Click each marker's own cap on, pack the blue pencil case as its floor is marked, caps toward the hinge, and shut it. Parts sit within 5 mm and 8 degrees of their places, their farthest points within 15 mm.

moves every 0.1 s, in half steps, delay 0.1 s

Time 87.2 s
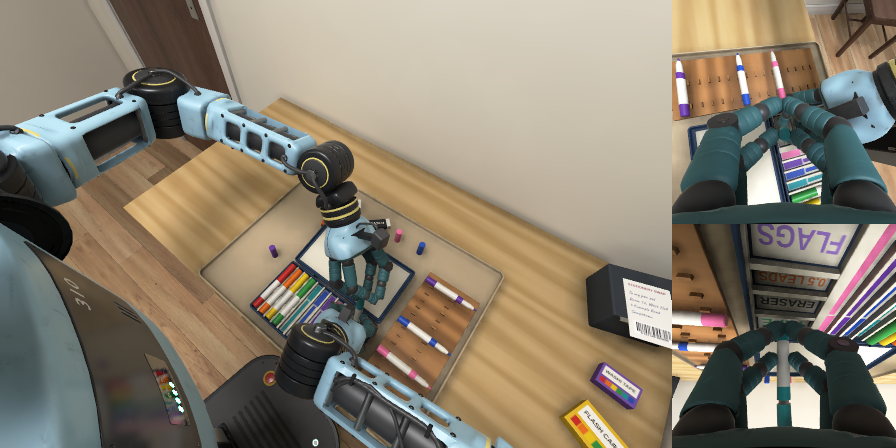C556 R503652294527586544414500552000t519494630i519507631m481512632r481486632e546585223 L509628300528576442422484440000t519504631i519491630m481488631r481514631e425580364

Li500503499
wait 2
L500496500t500500499i500502499m500505498r500495498
L500494500t500505500i500498500m500501499r500498499
Rt500501499 L500486500t500511501i500493501m500498500r500501500
L500478502t500512501i500492501m500496500r500502500
L500472502r500502500
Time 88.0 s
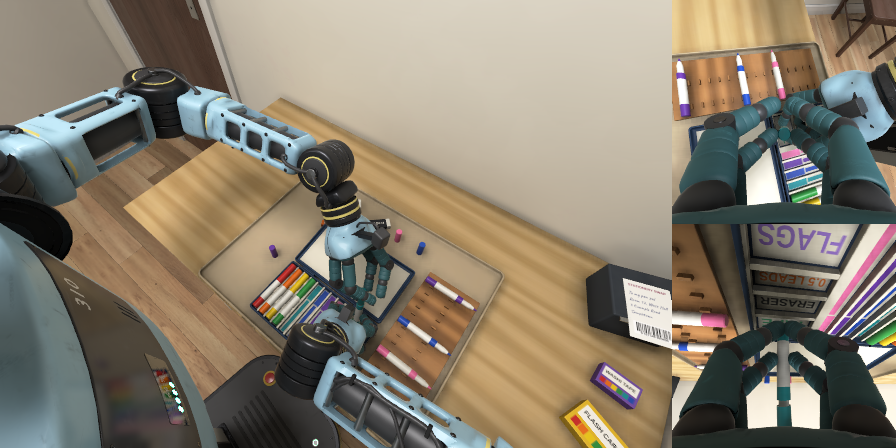C556 R503652294527586544414500552000t519494630i519507631m481512632r481486632e546585223 L510628300528576442422484440007t519511631i519488631m481486631r481515631e425580364

L500472504t500503500i500497500
L500478502
hold
Lt500499500i500501500
hold
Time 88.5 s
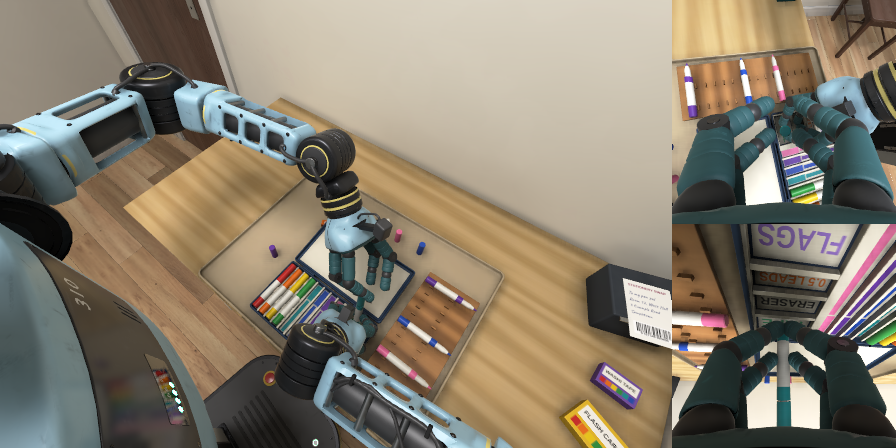C556 R503652294527586544414500552000t519494630i519507630m481512632r481486632e546585223 L510623301528576442422484440017t519517631i519483631m481484631r481516631e425578364

Rt500502499
hold
Lt500495500i500505500m500505500r500495500
L500502496
L499506492t500495500i500505500m500505500r500495500
L499510492t500494500i500505500m500506500r500495500
L499514492t500495500i500505500m500505500r500495500
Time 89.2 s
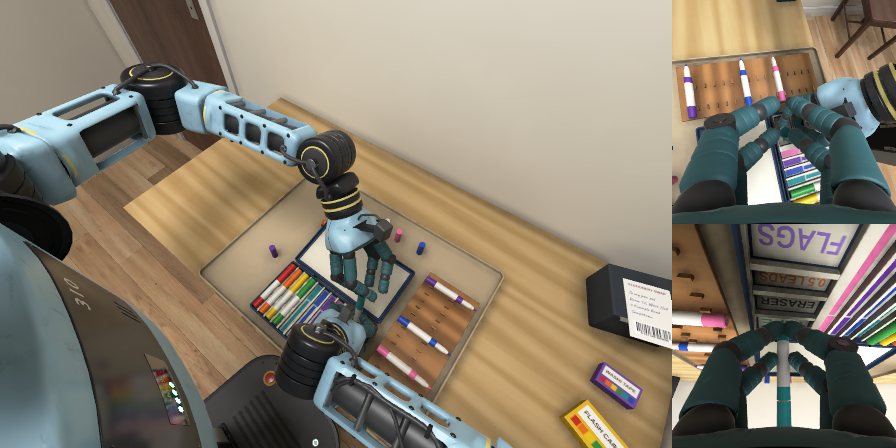C556 R503652294527586544414500552000t519494630i519507630m481512632r481486632e546585223 L510624300528576442422484440006t519511631i519489631m481488631r481512631e425578364

L497518494t500494500i500505500m500505500r500495500
R498500500 L498520496i500505500m500505500r500495500
L498520496t500497498i500504498m500505498r500496498
L498520498t500495498i500507497m500507497r500494498
L498524496
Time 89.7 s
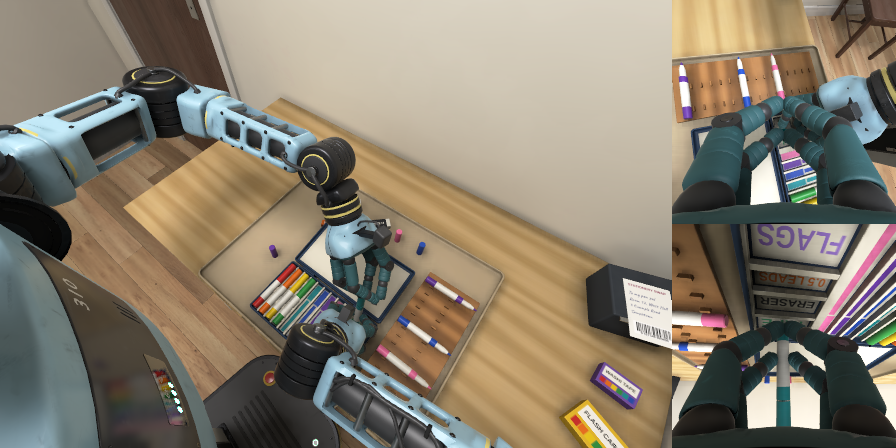C556 R503652294527586544415500552000t519494630i519507630m481511632r481486632e546585223 L510626300529576442422484440000t519506631i519493631m481493631r481507631e425579364

R500500502 L498526496
Lm500506498
L498522496
R500500500 L500514498
R500500498 L500502498t500496498i500506498
L502486500t500497498i500505498
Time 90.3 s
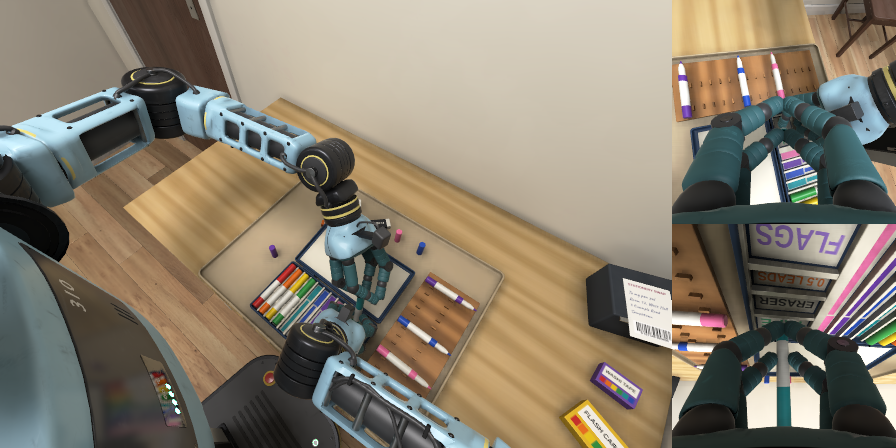C556 R503652294527586544415500552000t519494630i519507630m481511632r481486632e546586224 L510627300528577442422484440000t519505631i519493631m481493631r481507630e425580364

L502472502
L502470502m500506498
hold
hold
L498496498
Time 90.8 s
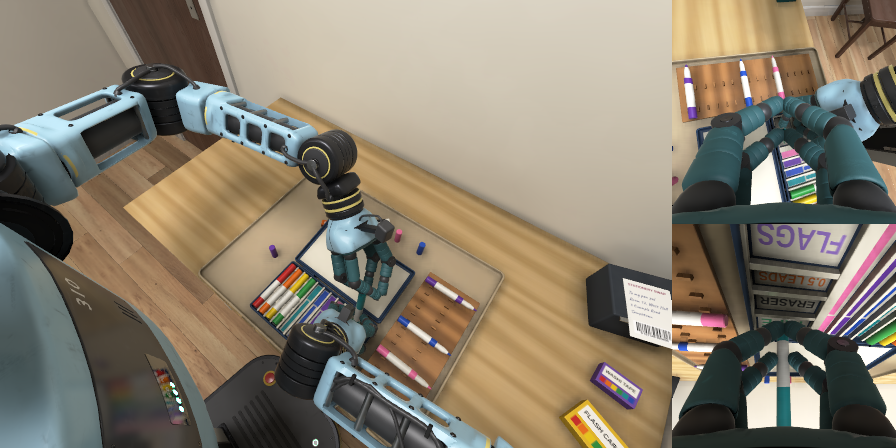C556 R503652294527586544414500552000t519494630i519507630m481511632r481486632e546586223 L510623300528577442422484440000t519505631i519493631m481494631r481506631e425578364

hold
Lt500497499
Li500504498
R498498498 L500496502t500499499i500503498m500503498r500497498
R498492498 L505490506502496500500t500508500i500494499m500494499r500506499
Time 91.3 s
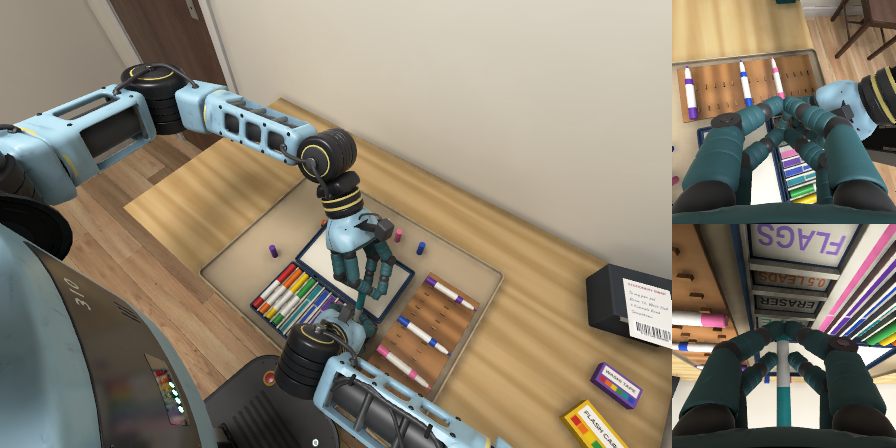C556 R503652294527586544414500552000t519494630i519507630m481511632r481486632e546586223 L510623300528576442422484440000t519506631i519493631m481494631r481506631e425578364

R498484500 L520480520504492500500t500518500i500483500m500484500r500516500
R498474500498500502500 L543468543508482497500t500521500i500480500m500481500r500519500
R490470501491500507500 L568466569510474497500t500515500e522468498
R476472503482500518500 L589474591514466496500t500507500i500492500
R460478505467498530500 L602494603516460496500t500501500
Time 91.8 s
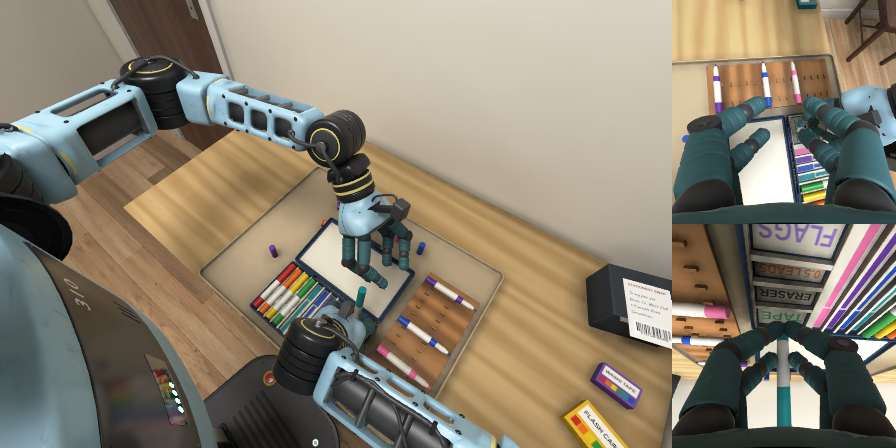C556 R502648294525587542415499552000t519494630i519507630m481511632r481486632e546584224 L518618308534578448428487432036t519527631i519474631m481476631r481524631e427575364

R445478508455498543500 L611522610517458494500
R433478510444498555500 L609556610517458494500
R423476515439498561500 L600592601515460494500
R421480517435496566500 L582616583513466494500t500499500i500501500
R422488519435496566500 L555624558511476495500
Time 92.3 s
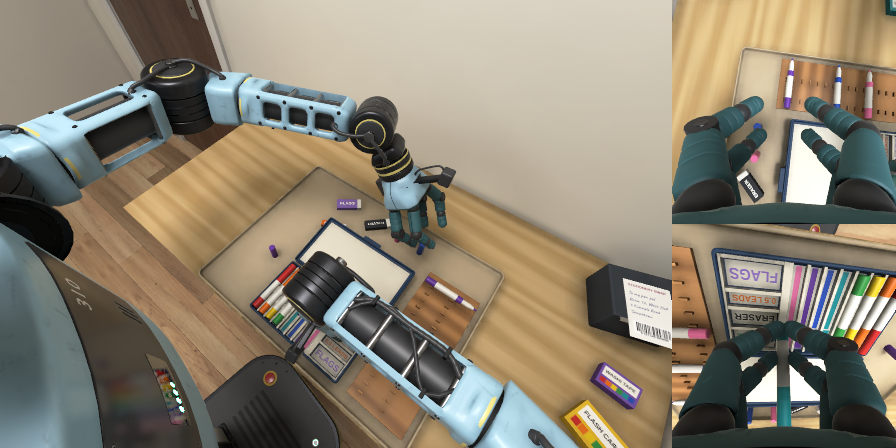C556 R491645295495599510416491553000t519494630i519507630m481511632r481486632e545582232 L540627329548581467448495415037t519527631i519473631m481474631r481526631e437574360

R426500521437496566500 L530610535
R430512522441498563500 L514580517506492497500
R440524519448498554500 L503550508
R453532515460500541500 L500524500
R469538508475500527500 L498510498
